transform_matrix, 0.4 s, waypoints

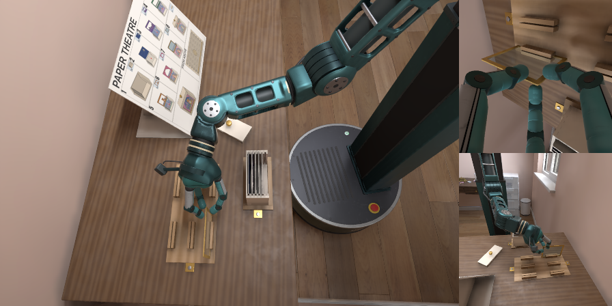R 581 222 94, 10 58 -81, -61 -61 -51, 21, tips 0 -19 152, 17 10 153, -16 9 153. Base. Camera 475 396 788, 3 -41 -91, -98 15 -10
matrix: 0.788 -0.608 0.096 0.581 -0.542 -0.611 0.577 0.222 -0.293 -0.507 -0.811 0.094; gripper: 0.021; thumb: 0.000 -0.019 0.152; index: 0.017 0.010 0.153; middle: -0.016 0.009 0.153
base: 0.000 0.000 0.000

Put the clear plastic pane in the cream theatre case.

matrix: 0.788 -0.608 0.097 0.581 -0.542 -0.611 0.577 0.222 -0.291 -0.507 -0.811 0.094; gripper: 0.010; thumb: 0.000 -0.014 0.152; index: 0.013 0.007 0.153; middle: -0.011 0.006 0.153
